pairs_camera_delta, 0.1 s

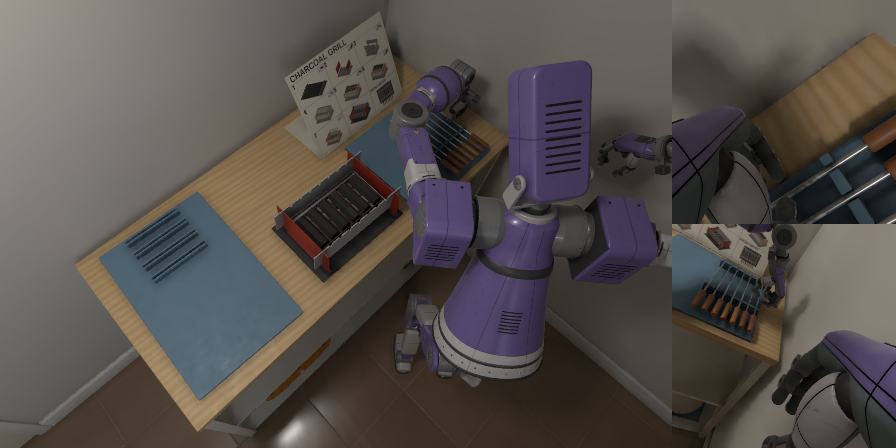R 739 -155 1182, -1 46 89, -48 -78 40, 28, tips 15 25 124, 23 69 125, 6 68 125, -10 40 66. L 406 -361 1525, -26 64 72, -67 42 -61, 8, tips 18 -30 106, 18 -63 108, 6 -44 74, -10 -40 66. Base. Camera 1222, 1 -46 -89

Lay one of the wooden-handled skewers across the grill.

R: position x=+0 y=+0 z=+0 grip=+1 thumb thumb_x=+0 thumb_y=+0 thumb_z=+0 index index_x=+0 index_y=+0 index_z=+0 middle middle_x=+0 middle_y=+0 middle_z=+0 ring ring_x=+0 ring_y=+0 ring_z=+0 | L: position x=+0 y=+6 z=+12 rotation rx=+0.2 ry=+0.0 rz=+0.0 grip=+1 thumb thumb_x=+0 thumb_y=+0 thumb_z=+0 index index_x=+0 index_y=-1 index_z=+0 middle middle_x=+0 middle_y=+0 middle_z=+0 ring ring_x=+0 ring_y=+0 ring_z=+0 | base forward=+0 left=+0 turn_left=+0.0
